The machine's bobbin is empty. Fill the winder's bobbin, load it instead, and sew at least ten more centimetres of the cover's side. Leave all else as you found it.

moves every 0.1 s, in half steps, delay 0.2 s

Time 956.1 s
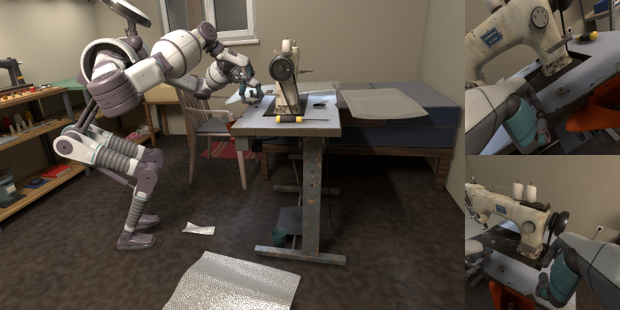C522 R505554579507594534598500480004t524541633i527576635m509554593e409537476 L520592640508600494406510532008t524462633i526422635m509445582e445587747

Lt501491497m500500497
hold
hold
hold
hold
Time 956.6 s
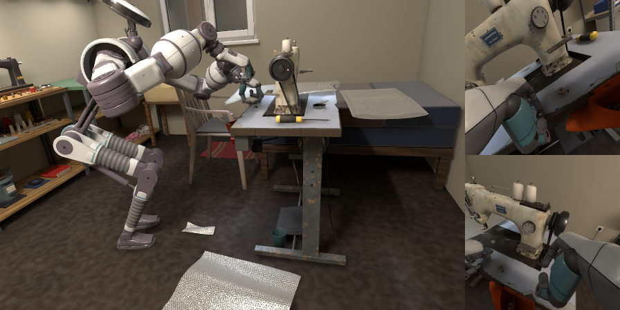C522 R505554579507594534598500480004t524541633i527576635m509554593e409537476 L520592640508600494406510532007t524461633i526423635m509445579e445587747

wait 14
L500498500t501491496i502509496
hold
L500496500
L500496500t501491497
hold
hold
hold
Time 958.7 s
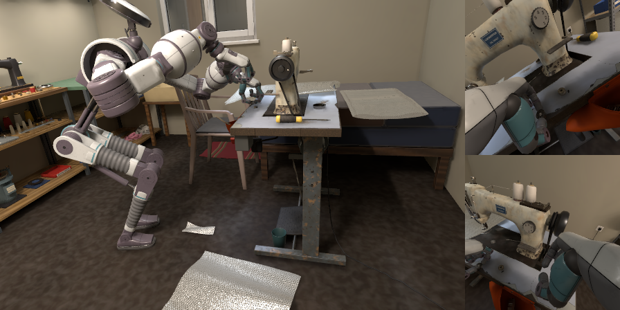C522 R505554579507594534598500480004t524541633i527576635m509554593e409537476 L520591640508600494406510532006t524461633i527423635m509445579e445587747

L496498499501496502500
L494498499503492505500
L493496496504490507500
L493498496504490507500
L492498498504490507500
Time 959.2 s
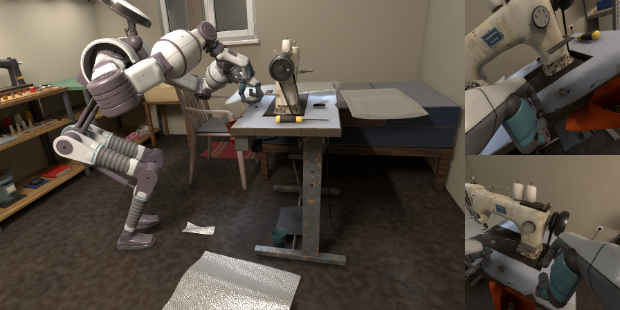C522 R505554579507594533598500480004t524541633i527576635m509554593e409537476 L519591639506600496404506528006t524461633i527423635m509445579e447587745

L492498500504490507500
L494498499503492505500
hold
L500500500502500500500
hold
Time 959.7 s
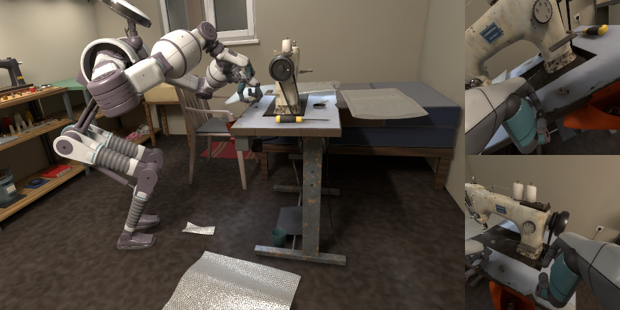C522 R505554579507594534598500480004t524541633i527576635m509554593e409537476 L517590639501600499402501522006t524461633i527423635m509445579e449586742

hold
L496502501
L494502501
L491504502
L493502502
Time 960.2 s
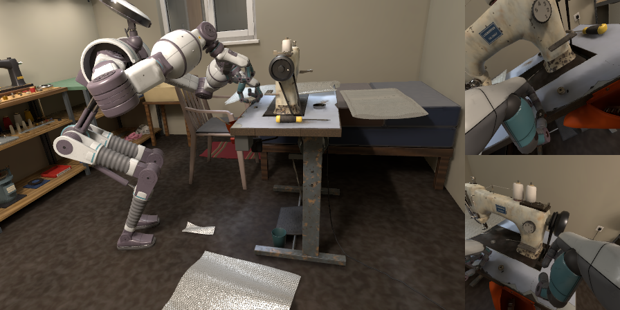C522 R505554579507594534598500480004t524541633i527576635m509554593e409537476 L516591639501600500402501522006t524461633i527423635m509445579e449586742

L493504502
L493502502
hold
hold
hold
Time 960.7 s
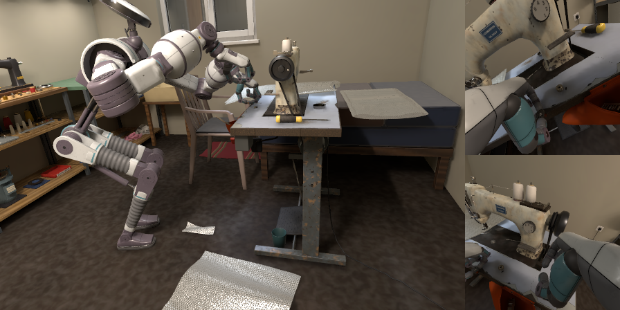C522 R505554579507594534598500480004t524541633i527576635m509554593e409537476 L515591640501600500402501522006t524461633i527423635m509445579e448586743

hold
hold
L500502500
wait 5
L500502500
hold
hold
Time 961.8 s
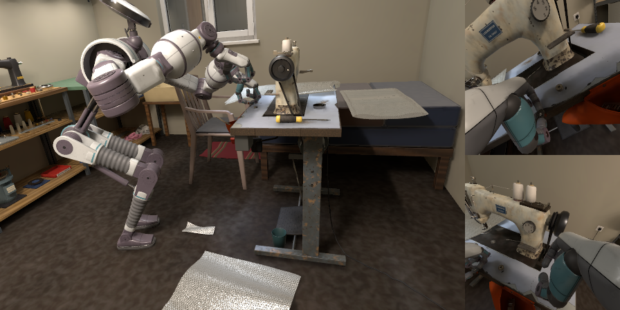C522 R505554579507594534598500480004t524541633i527576635m509554593e409537476 L515592640501600500402501522006t524461633i527423635m509445579e448586743

hold
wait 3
L500502500
hold
hold
hold
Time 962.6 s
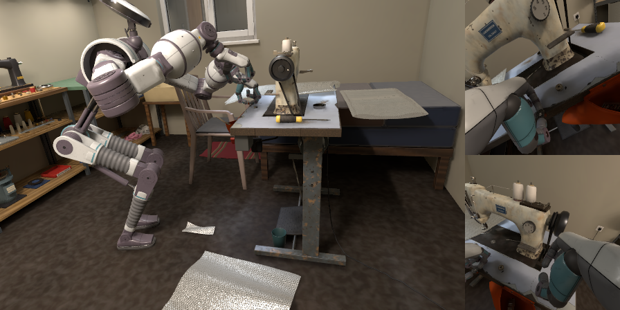C522 R505554579507594534598500480004t524541633i527576635m509554593e409537476 L515592640501600500402501522006t524461633i527423634m509445579e448587743

L498502500
hold
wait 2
L498502501
hold
hold
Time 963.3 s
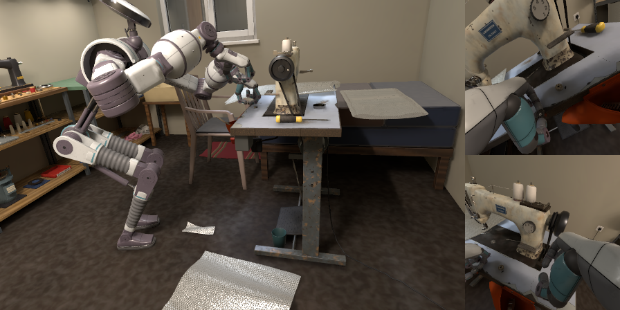C522 R505554579507594534598500480004t524541633i527576635m509554593e409537476 L514592640501600500402501522006t524461633i527423634m509445579e448587743

hold
hold
L498500500
hold
hold
hold
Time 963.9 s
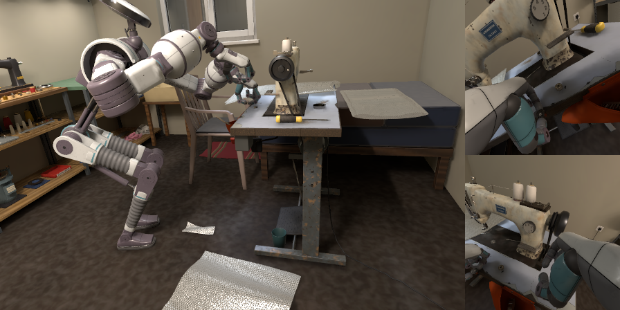C522 R505554579507594534598500480004t524541633i527576635m509554593e409537476 L514592640501600500402501522006t524461633i527423634m509445579e448587743

L500502502
L498502501
Lt503491497
hold
hold
hold
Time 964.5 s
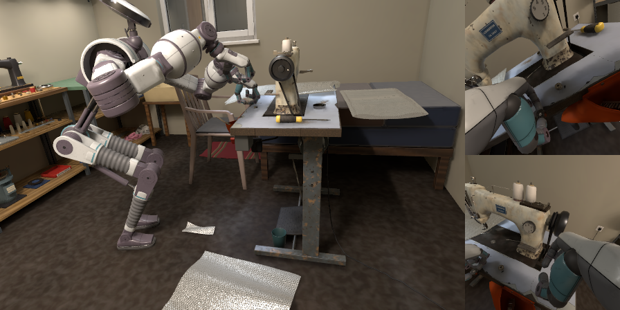C522 R505554579507594534598500480004t524541633i527576635m509554593e409537476 L514592640501600500402501522006t525461633i527423634m509445579e447587743

hold
hold
L498502501
hold
hold
L500500500
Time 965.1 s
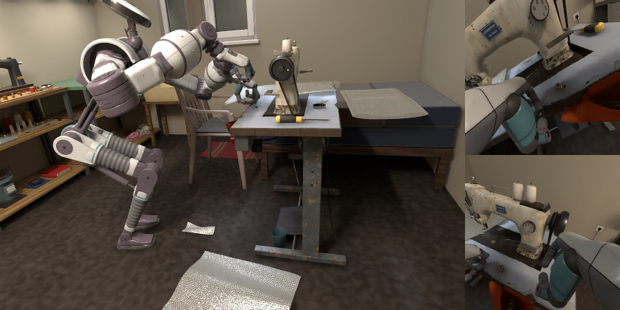C522 R505554579507594534598500480004t524541633i527576635m509554593e409537476 L513592640501600500402501522006t526461633i527423634m509445579e447587744

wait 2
R500512516507498498500 Lt500490496
R500526535514496495500
R502544554520496493500
R503552566525496490500
R503558573529494489500
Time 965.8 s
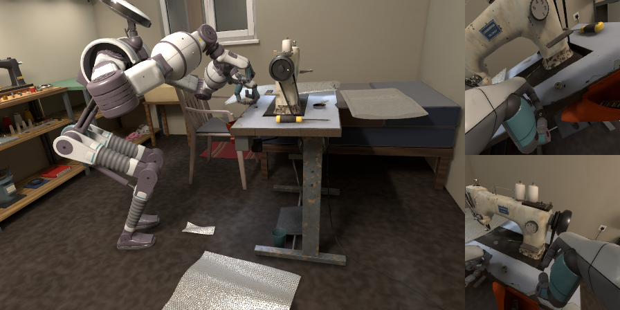C522 R505557584508592539598499482004t524541633i527576635m509554593e409539476 L513592640501600500402501522006t525461633i527423634m509445579e447587744

R505558575529494489500
R507558574529494489500
R511560575529494489500e513548513
R513560573529496489500e516556518
R515558574528496488500e521564524
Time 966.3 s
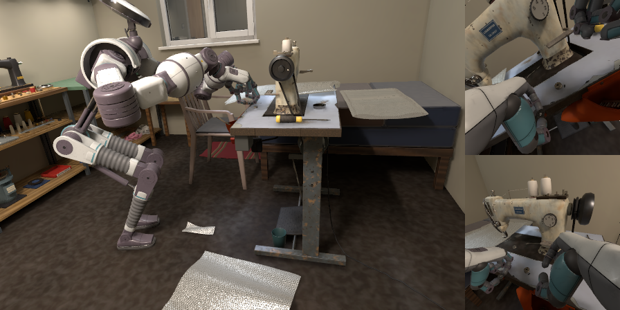C522 R507571603513579560599494486004t524541633i527576635m509554593e411549479 L513592640501600500402501522006t524461633i527423634m509445579e447587744

R512550562523496489500e517566525
R509536547518496492500
R506520526
hold
hold
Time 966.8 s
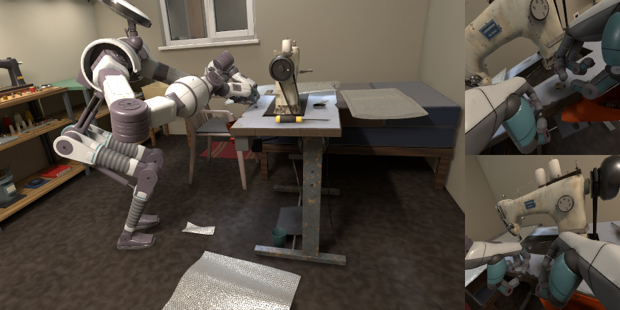C522 R511583619516564575599488488004t524541633i527576635m509554593e415563484 L513592640501600500402501522006t524461633i527423634m509445579e447587744

hold
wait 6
L502500499
Le501494504
L500500500
hold
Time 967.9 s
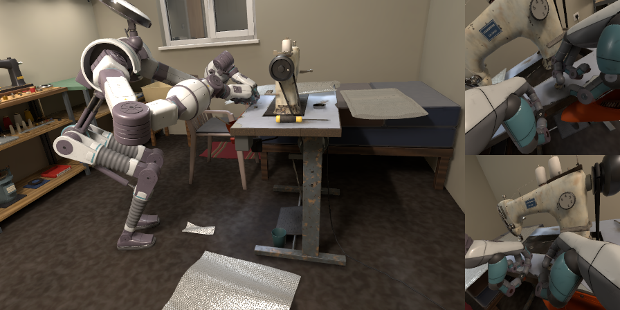C522 R511583619517564575599488488004t524541633i527576635m509554593e415563484 L513592640501600500402501522006t524461633i527423634m509445579e447587744

hold
hold
L502500499
hold
hold
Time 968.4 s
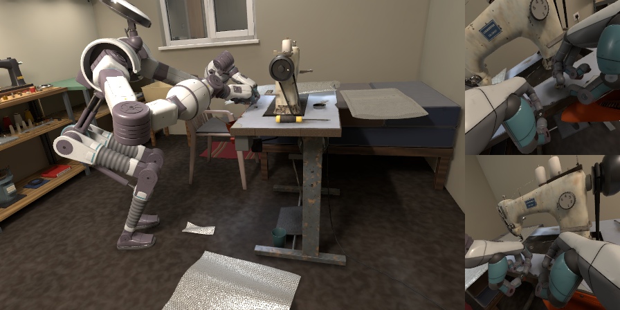C522 R511583619517564575599488488004t524541633i527576635m509554593e415563484 L513592640501600500402501522006t524461633i527423634m509445579e447586744

hold
hold
L502500499
hold
hold
L504502499
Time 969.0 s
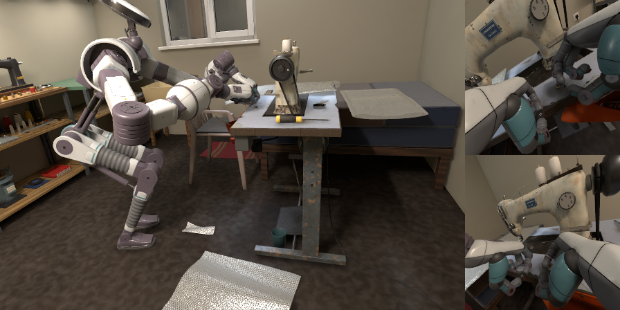C522 R511583619517564575599488488004t524541633i527576635m509554593e415563484 L514592640501600500402501522006t524461633i527423634m509445579e448586744

hold
hold
hold
L504500499
L507500498
hold
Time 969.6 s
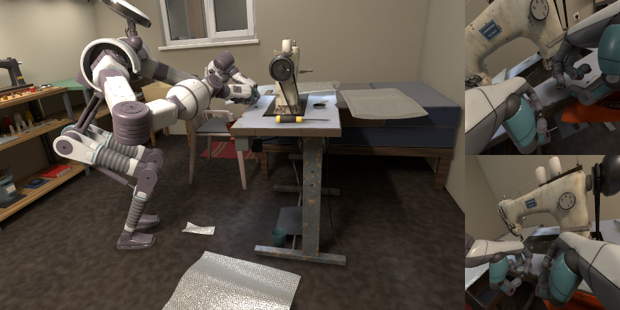C522 R511582619517564575599488488004t524541633i527576635m509554593e415563484 L514592640501600500402501522007t524461633i527424634m509445579e448586744

Lt503489496i501507497
L504502499
hold
hold
L504500499
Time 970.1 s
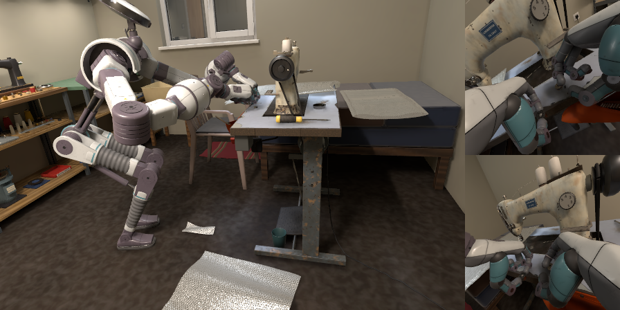C522 R511582619517564575599488488004t524541633i527576635m509554593e415563484 L514592640501600500403501522007t525462633i527424634m509445579e448586744

hold
hold
hold
L505498497
hold
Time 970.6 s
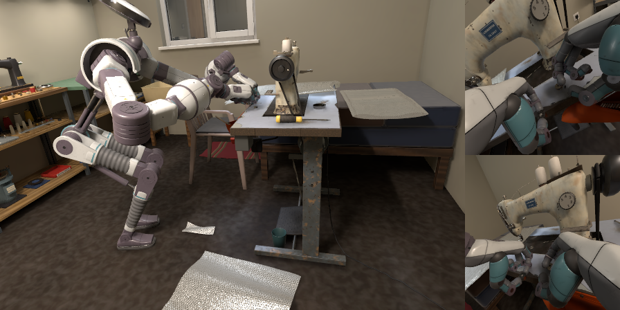C522 R511582619517564575599488488004t524541633i527576635m509554593e415563484 L514592640501600500403501522007t525462633i527424634m509445579e448586744

hold
hold
hold
L504500499
hold
hold
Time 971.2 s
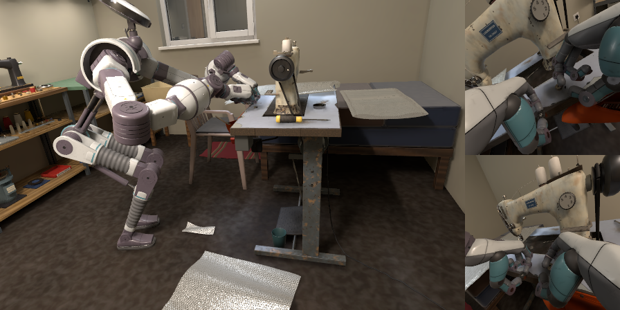C522 R511582619517564575599488488004t524541633i527576635m509554593e415563484 L514592640501600500403501522007t525462633i527424635m509445579e448586743

L502500499
L502498499
hold
hold
hold
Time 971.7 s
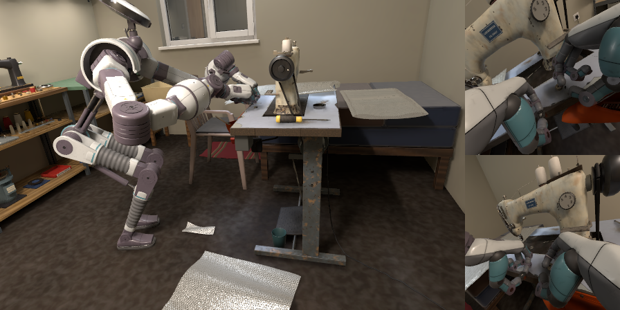C522 R511583619517564575599488488004t524541633i527576635m509554593e415563484 L514591640501600500402501522007t525462633i527424635m509445579e448586743

L504500499
L505498497
hold
hold
hold
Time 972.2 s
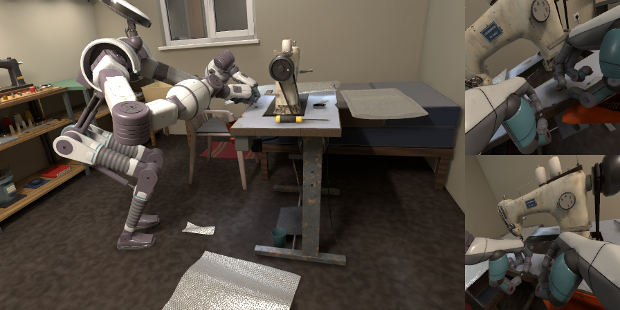C522 R511582619517564575599488488004t524541633i527576635m509554593e415563484 L514591640501600500402501522007t525462633i527424635m509445579e448586743

hold
hold
hold
L502500500
Lt500490496
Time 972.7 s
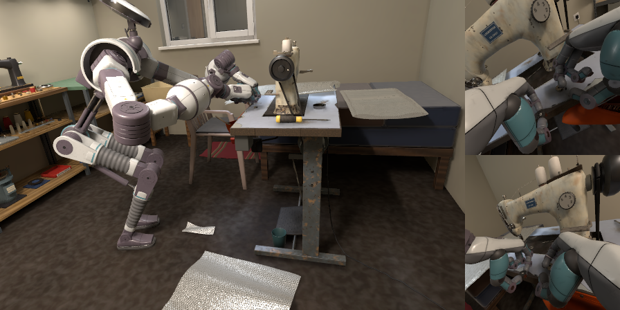C522 R511583619517564575599488488004t524541633i527576635m509554593e415563484 L515591640501600500402501522007t526461633i527423635m509445579e448586743

hold
hold
L502498499
hold
hold
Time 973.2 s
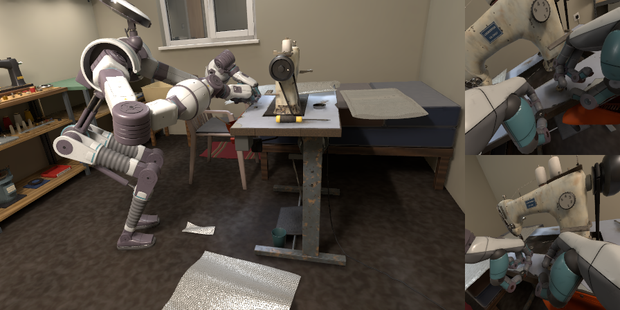C522 R511583619517564575599488488004t524541633i527576635m509554593e415563484 L515591640501600500402501522006t525461633i527423635m509445579e448586743

hold
L502498500
hold
hold
hold
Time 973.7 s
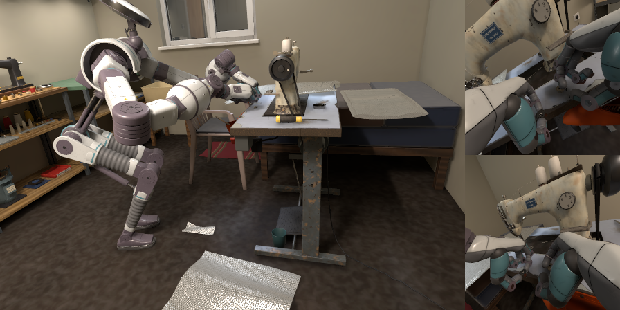C522 R511583619517564575599488488004t524541633i527576635m509554593e415563484 L515590640501600500402501522006t524461632i527423635m509445579e449585743

L502498499
L504496499
L504496499
L504498499
hold
hold
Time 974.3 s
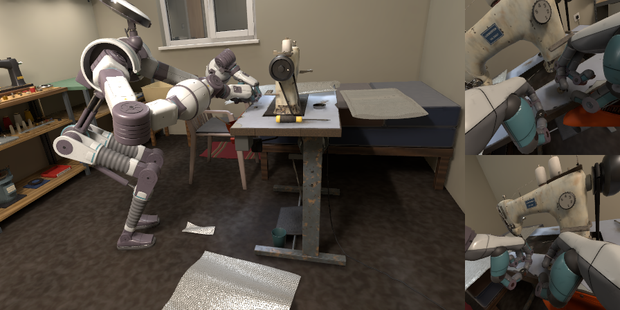C522 R511583619517564575599488488004t524541633i527576635m509554593e415563484 L516590640501600500402501522006t524461632i527423635m509445579e449585742

hold
L502498500
L502496499
L504494499
L502494499
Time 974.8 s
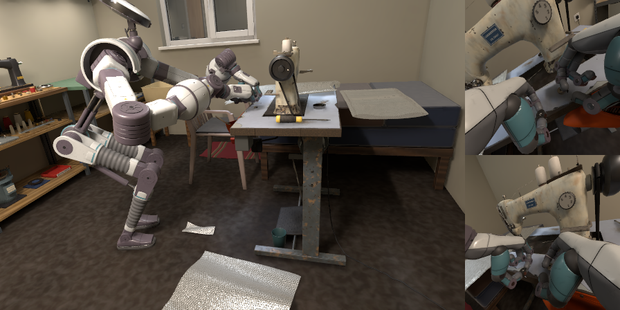C522 R511583619517564575599488488004t524541633i527576635m509554593e415563484 L516589639501600500402501522006t524461632i527423635m509445579e449585742

L502496500
hold
hold
L501500502491500502500
L503500505483500504500
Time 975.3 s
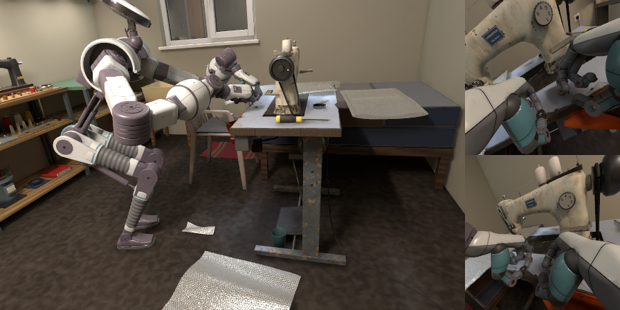C522 R511583619517564575599488488004t524541633i527576635m509554593e415563484 L517589639501600500402501522006t524461632i527423635m509445579e450584742

L502502507478500507500
L502502507478500507500
L502502507476500507500
L502502507476500507500
L502504507478500507500
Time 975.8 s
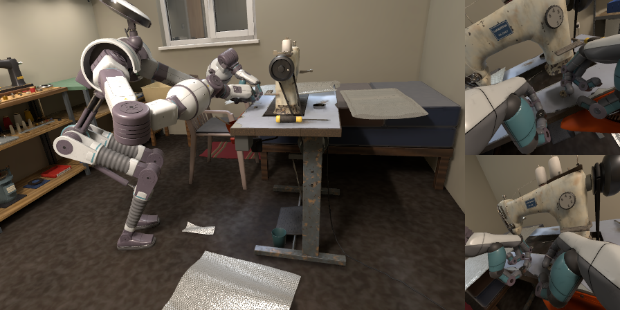C522 R511583619517564575599488488004t524541633i527576635m509554593e415563484 L517589640496598482402500522006t524461632i527423635m509445579e444590745

L502504507478500505500
L502502507478498505500e473520516
L501502506478498505500
hold
hold
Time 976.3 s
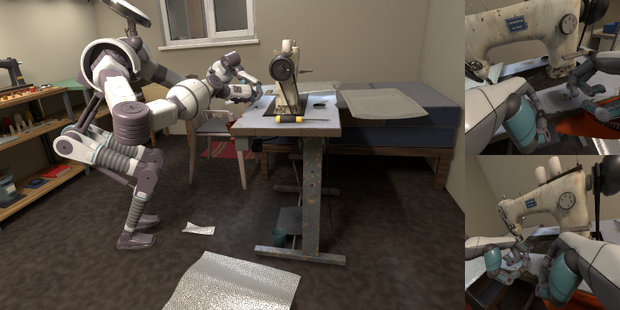C522 R511583619517564575599488488004t524541633i527576635m509554593e415563484 L517589641491592463402499522006t524461632i527423635m509445579e438595749

L502500499
hold
hold
hold
L501502502491500504500
